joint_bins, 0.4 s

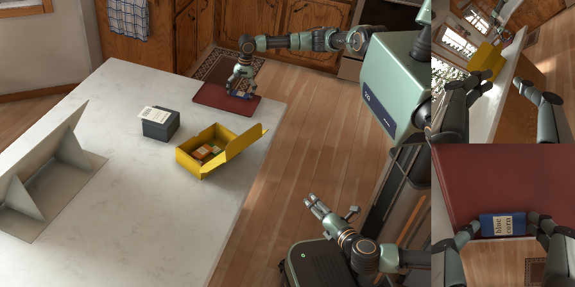R joints 0 62 82 67 -84 25, 423 -562 942, 6 9 -99, 84 -54 0, 82, tips 0 -49 146, 12 50 147, -12 50 147. L joints -23 63 113 139 -57 -58, 384 214 1088, 19 -96 -22, -63 5 -77, 34, tips 0 26 145, 12 -25 147, -12 -25 146. Torso joints 814. Base. Camera 863 970 2073, -16 -72 -67, -98 18 4

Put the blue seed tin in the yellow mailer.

128 128 128 128 128 128 126 128 132 128 128 123 128 128 123 128 128 128 128 128 128 128 70 128 128 128 128 128 128 128 128 128 128 128 128 128
